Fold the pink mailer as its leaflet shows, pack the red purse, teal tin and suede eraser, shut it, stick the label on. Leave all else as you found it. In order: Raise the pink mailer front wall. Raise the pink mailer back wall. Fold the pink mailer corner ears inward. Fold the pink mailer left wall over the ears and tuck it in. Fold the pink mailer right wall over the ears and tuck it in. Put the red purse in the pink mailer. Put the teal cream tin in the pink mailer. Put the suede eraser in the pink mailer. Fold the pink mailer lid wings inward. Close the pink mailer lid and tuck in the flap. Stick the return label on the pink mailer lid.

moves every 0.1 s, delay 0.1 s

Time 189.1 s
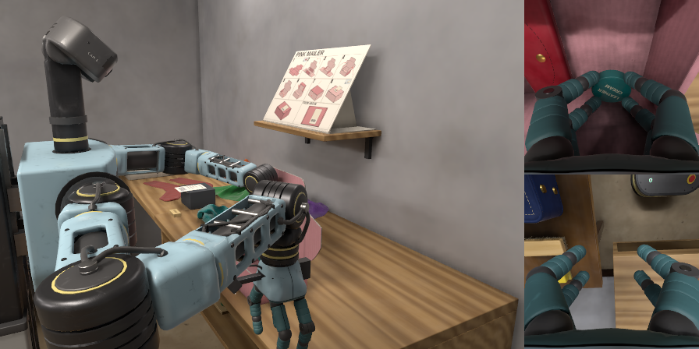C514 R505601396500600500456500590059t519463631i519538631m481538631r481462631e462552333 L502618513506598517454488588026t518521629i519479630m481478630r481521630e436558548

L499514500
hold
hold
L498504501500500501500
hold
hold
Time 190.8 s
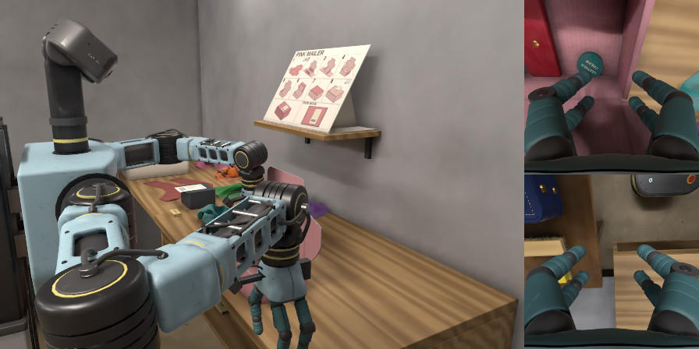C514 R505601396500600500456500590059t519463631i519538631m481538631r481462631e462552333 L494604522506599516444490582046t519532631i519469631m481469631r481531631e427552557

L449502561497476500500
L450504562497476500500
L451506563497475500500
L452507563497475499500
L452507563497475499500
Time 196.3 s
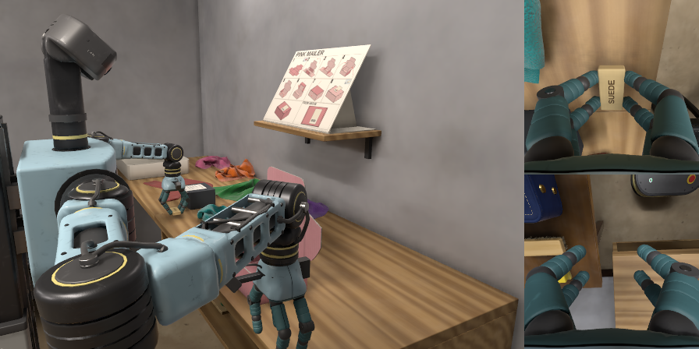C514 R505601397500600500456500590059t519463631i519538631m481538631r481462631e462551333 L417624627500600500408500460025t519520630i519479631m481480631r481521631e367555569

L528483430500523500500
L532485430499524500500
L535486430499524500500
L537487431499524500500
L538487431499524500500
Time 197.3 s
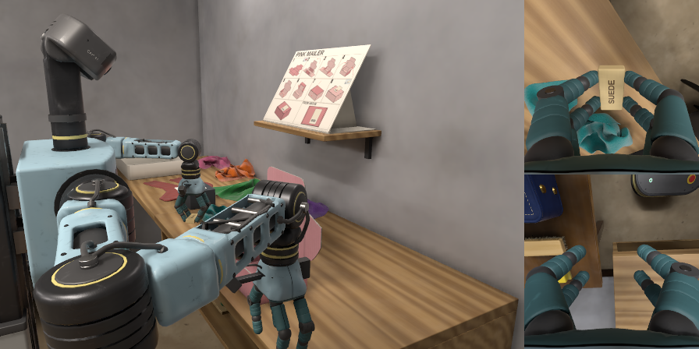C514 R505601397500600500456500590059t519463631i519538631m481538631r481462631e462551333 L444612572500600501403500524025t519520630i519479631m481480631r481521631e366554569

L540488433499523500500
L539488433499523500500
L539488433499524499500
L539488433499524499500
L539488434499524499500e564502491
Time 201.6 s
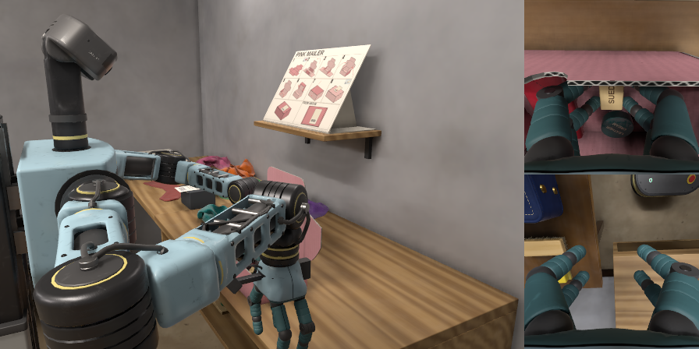C514 R505601396500600500456500590059t519463631i519538631m481538631r481462631e462551333 L488626504500600500454500589027t519521631i519478631m481479631r481522631e429567553

hold
Lm500498500r500502500
Lt500502500i500499500m500498500
Li500499500
L499499501i500499500r500501500
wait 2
R499497500 L499497500e501495500
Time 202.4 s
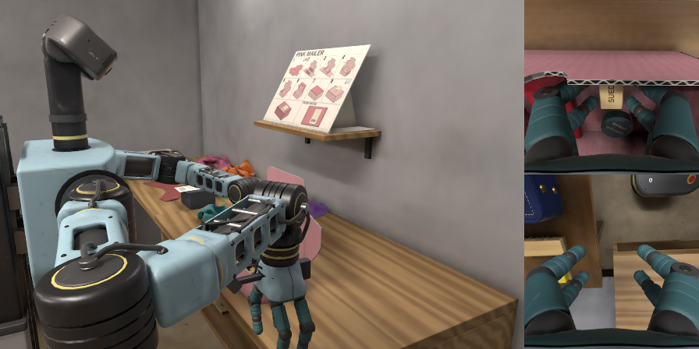C514 R505601396500600500456500590059t519463631i519538631m481538631r481462631e462551333 L488626504500600500454500589035t519526631i519475631m481474631r481526631e429567553

R499492500e501492500 L499491500e501489500
R499483500e501483500 L499483500e501481500
R498474501e501477501 L498474500e500475500
R498466501e502472501 L498466500e500470500
R498464501e502470501 L498464501e500468500
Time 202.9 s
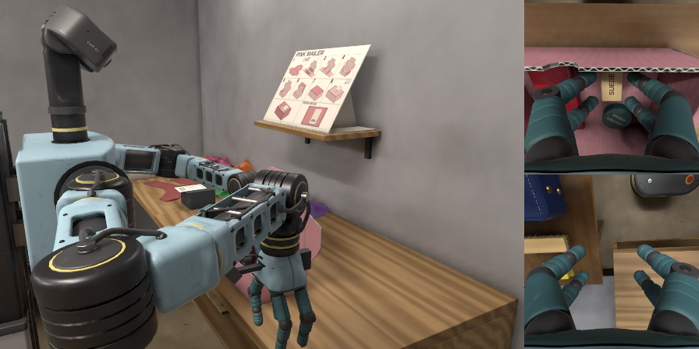C514 R505595396500600500456500590059t519463631i519538631m481538631r481462631e462547333 L488621504500600500454500589035t519526631i519475631m481474631r481526631e429562553

R499465500e502468501 L499466501e500468500
R499466500e501468500 L499467500e501468500
R499471500e501471500 L499471500e501472500
R499476500e501475500 L499475500e500476500
R499479500e501476500 L499479500e500478499
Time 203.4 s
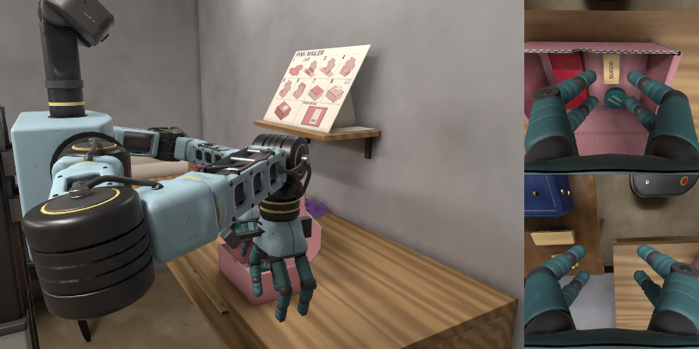C514 R505582396500600500456500590059t519463631i519538631m481538631r481462631e462535333 L488608504500600500454500589035t519526631i519475631m481474631r481526631e429550553

R499484501e501479500 L499485500e500481499
L499491500
R498496501
hold
hold
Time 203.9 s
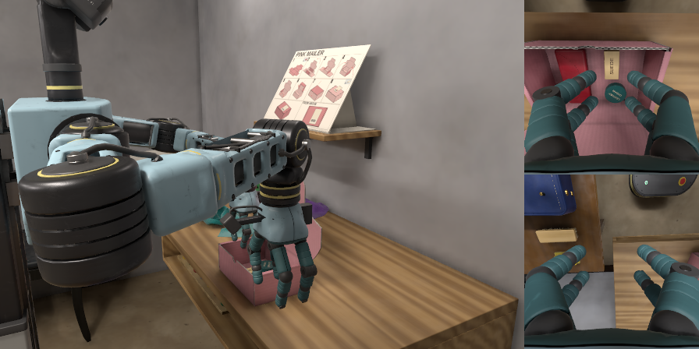C514 R505578396500600500456500590059t519463631i519538631m481538631r481462631e462528333 L488603504500600500454500589035t519526631i519475631m481474631r481526631e429543553

R505499520504489498500t500506500i500494500m500494500r500506500 L501481502502512499500t500504500i500495500m500496500r500504500
R512499539509477497500t500512500i500488500m500488500r500512500 L503464503504524498500
R517499556512468496500t500512500i500488500m500488500r500512500 L505449504506534497500
R520499562514464495500t500501500i500498500m500498500r500502500 L506444505507538497500m500498500
R520499565514463494500t500505498i500492498m500492498r500508498 L506443505507539497500
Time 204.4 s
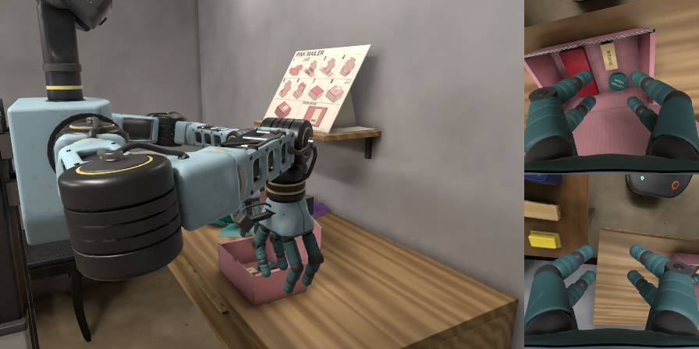C514 R509578408502600509437494577038t519473631i519528631m481528632r481472631e468528336 L490593505503600504476497597043t519529631i519470631m481471631r481529631e430539553

R520498565515462494500t500504500i500495500m500495500r500505500 L506443505508539497500
R519498565515462494500t500505499i500494499m500494499r500506499 L506444505508539497500
R520498565515462494500t500507499i500490498m500489498r500510498 L508445506508539498500e502470498
R521499566515463494500t500502500i500497500m500497500r500503500 L510447508507539498500e502472497
R521499566515463494500t500499501i500502501m500502501r500498501e537501541 L513450509507540498500e501474497
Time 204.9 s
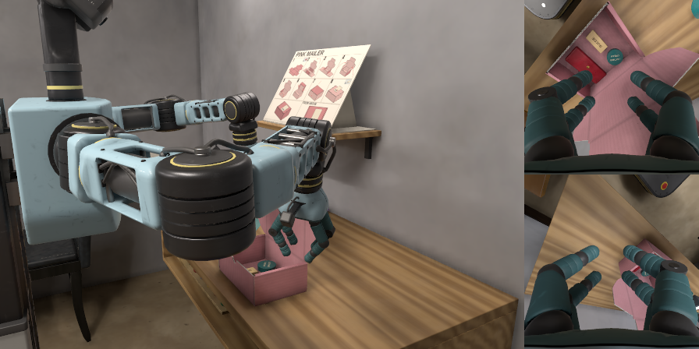C514 R518578433499596528407489535024t519480630i519519630m481519630r481480630e485529347 L493571507511599511529487595043t519530631i519470631m481470631r481529631e431528553

R521499566516463494500e536504545 L517456511507540498500e502479496
R521499566516462494500r500497501e533506549 L522461513507540498500e502480495
R521499566516462494500e530510553 L528470517507540499500
R521500565515463494500e528511559 L532478519507538500500
R519499558514468494500e522511555 L528486517505530500500
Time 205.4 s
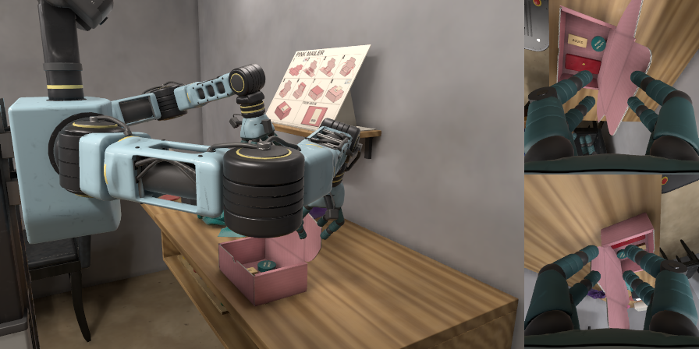C514 R525578457487590541401492488029t519478631i519523631m481523631r481477631e498531365 L500556511518598512569479569043t519530631i519470631m481470631r481529631e432519552

R515500548511474495500e516507548 L520492513504521500500
R509499531508483496500e509506532
hold
hold
hold
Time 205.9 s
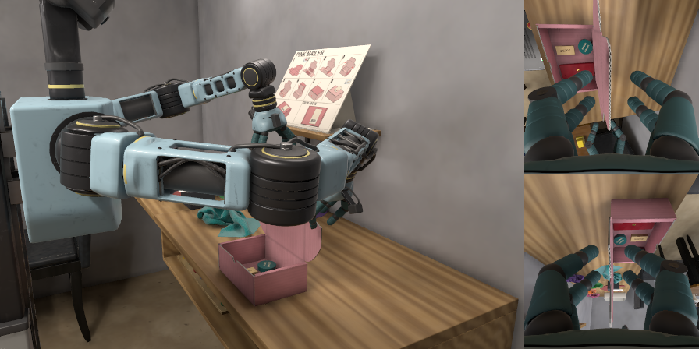C514 R531578474477585548411501455029t519477631i519523631m481523631r481477631e505534381 L509552516521597511586477545043t519530631i519470631m481470631r481529631e434517550

hold
R499499501500500500500
R499499501
hold
R498501501 L498501500t500496500i500505500m500505500r500496500
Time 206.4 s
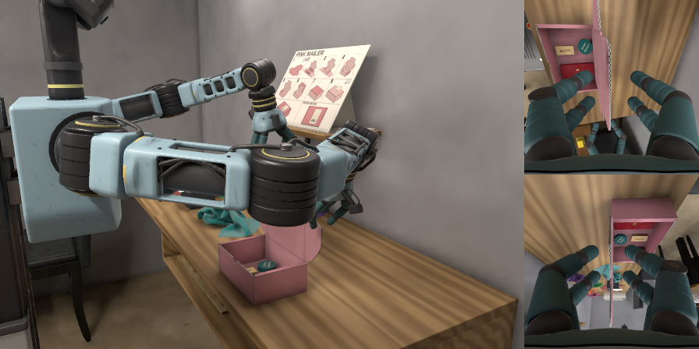C514 R531578474477585548411501455029t519477631i519523631m481523631r481477631e505534382 L509553516521597511586476545043t519530631i519470631m481470631r481529631e434517550

R496510506500499501500 L499511500
R494520512 L499522501t500496500m500505500r500496500
R492525515499499501500 L499530501t500496500i500504500m500505500r500496500
R492524515 L499530502t500499500i500501500m500501500r500499500
R494516510 L499522501t500496500i500507499m500506499r500494499
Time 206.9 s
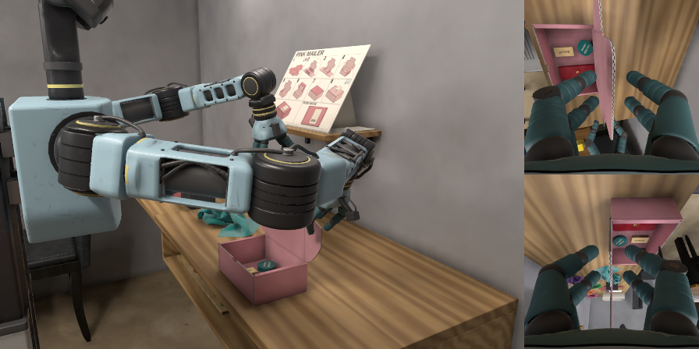C514 R530583478475585547411500454029t519477631i519523631m481523631r481477631e505536384 L509559516521597511586476545033t519524631i519475631m481476631r481525631e434519550

L498512500t500498500i500502500m500501500r500498500
Lt500497499i500505499m500506499r500495499
R498500500 Lt500501500i500499500m500499500r500501500
Lt500500501i500499501r500500501
Lr500501501
hold
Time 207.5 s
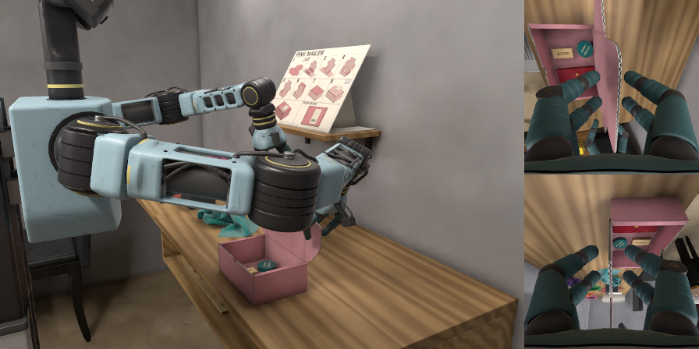C514 R529586480475585547411500454029t519477631i519523631m481523631r481477631e505538386 L509564516521597511586476545028t519522631i519478631m481479631r481522631e433522551

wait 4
R498499500t500505500i500495500m500494500r500505500 Lt500494500i500506500m500504501r500495500
hold
Rt500505500i500495500m500494500r500506500 Lt500494500i500506500m500504500r500495500
Rt500505500i500495500m500494500r500505500 Lt500494500i500506500m500506500r500495500
Rt500505500i500495500m500494500r500505500 Lt500494500i500506500m500506500r500495500
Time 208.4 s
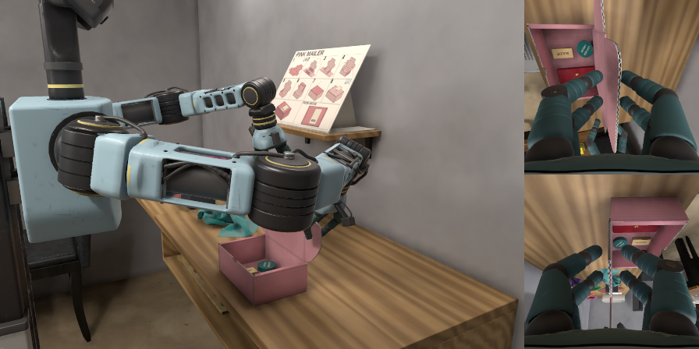C514 R529586480475585547411500454020t519482631i519519631m481518631r481482631e505538386 L509564516521597511586476545017t519516632i519483631m481481631r481518631e433522551

Rt500505500i500495500m500494500r500505500 Lt500494500i500506500m500505500r500495500
Rt500505500i500495500m500494500r500505500 Lt500494500i500506500m500506500r500495500
Rt500505500i500495500m500494500r500505500 Lt500494500i500506500m500506500r500495500
Rt500505500i500495500m500494500r500505500 Li500506500m500506500r500495500
Rt500505500i500495500m500495500r500505500 Lt500499499i500501499m500506500r500495500
